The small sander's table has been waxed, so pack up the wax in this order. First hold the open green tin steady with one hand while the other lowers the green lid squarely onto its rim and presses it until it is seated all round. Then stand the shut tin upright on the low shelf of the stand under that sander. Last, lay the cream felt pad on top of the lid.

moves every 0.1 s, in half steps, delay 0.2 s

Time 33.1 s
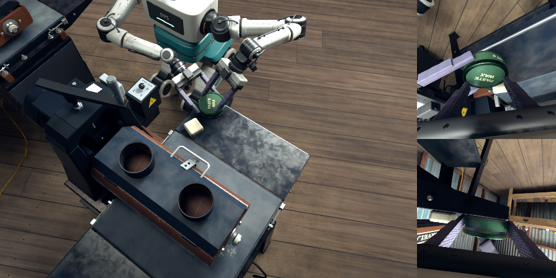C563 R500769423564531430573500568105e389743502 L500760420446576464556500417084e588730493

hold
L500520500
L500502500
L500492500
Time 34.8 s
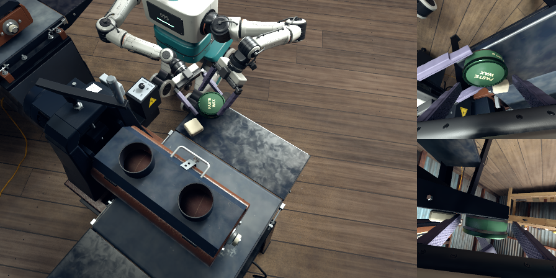C563 R500769423565531431573500569128e389743502 L500759420449579466556500417128e588730490

hold
hold
hold
L501500498500500500460
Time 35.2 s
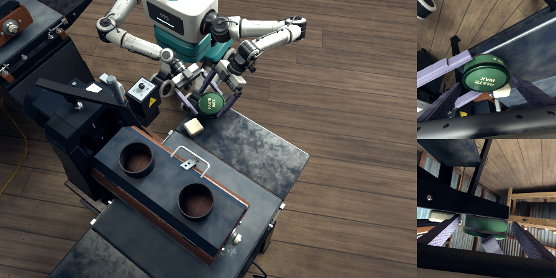C563 R501769423565531431573500569128e389743502 L500763420449579466556500417128e588730492

L501500498500500500460
L500502500500500500460
hold
hold
L500500500500500500460
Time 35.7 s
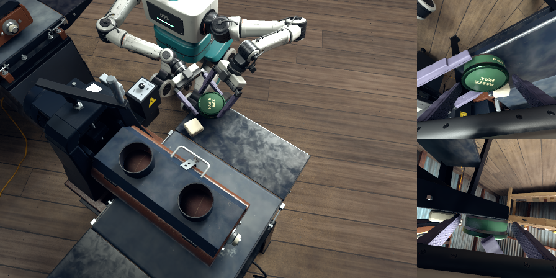C563 R500769423565531431573500569128e389743502 L500763420449579466556500417128e588730492

L500500500500500500490
L500500500500500500490
R495496506 L500492500500500500490
R482490518 L500478500
R471482530 L500468500
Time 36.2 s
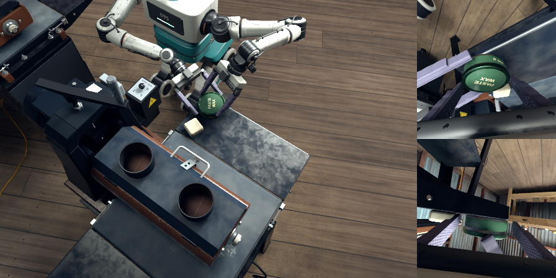C563 R500769423565531431573500569128e389743502 L500763420449579466556500417114e588730492

R465478538 L500468500
R466478536 L499478502
R472482528 L499488502
R484490519 L500496500
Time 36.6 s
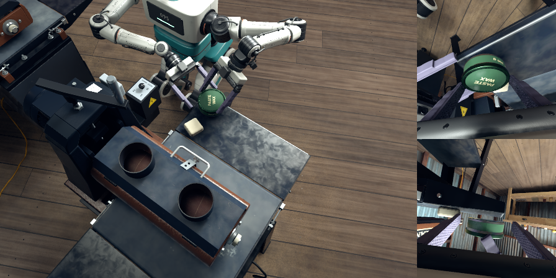C563 R494765430565531431573500568128e382742505 L500757420449579466556500417114e587730490

hold
hold
R500500500
hold
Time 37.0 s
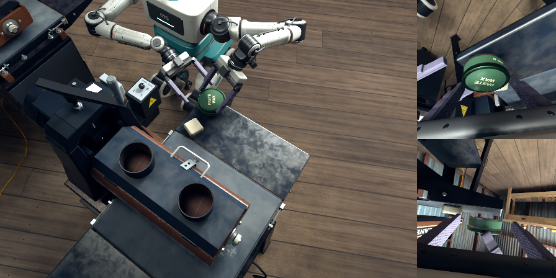C563 R491763433565531431573500568128e377740507 L500756420449579466556500417114e587730489

R496494504 L502500510500506500500
R487486513 L504500527500514500500
R477476524 L507498544500522500500
R469466534 L510498556500528500500
R463456542 L512498564500532500500
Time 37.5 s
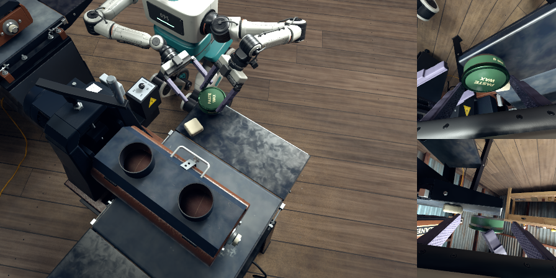C563 R489761435565531431573500569128e375738508 L500756422447579469551500414114e588731491

R459448551 L511498566500534500500
R457444554 L510500568500534500500
R458444553e459444555 L510500568500534500500
R462450548e464452553 L513498567501534498500
